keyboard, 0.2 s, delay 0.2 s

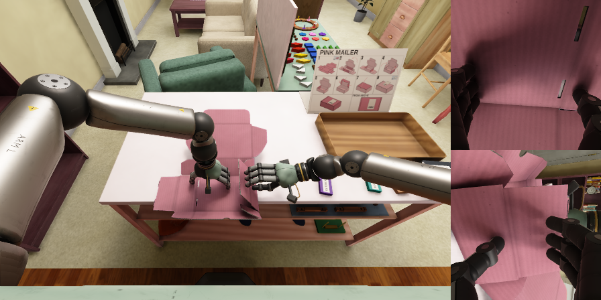R 94 594 326, -91 42 0, -42 -91 1, 51, tips 0 -36 145, 23 33 147, 0 33 147, -23 34 147. L -59 666 372, 2 100 8, -100 2 1, 119, tips 0 70 145, 23 -68 146, 0 -67 147, -23 -68 147. Base. Head 0 52. Camera 1485, 0 78 62, 100 0 0

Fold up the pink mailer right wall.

R> d23 r2 l1 z23 thumb 0 -9 0 index 0 7 0 middle 0 7 0 ring 0 7 0 L> x18 thumb 0 -4 -1 index 0 5 -1 middle 0 7 0 ring 0 7 0
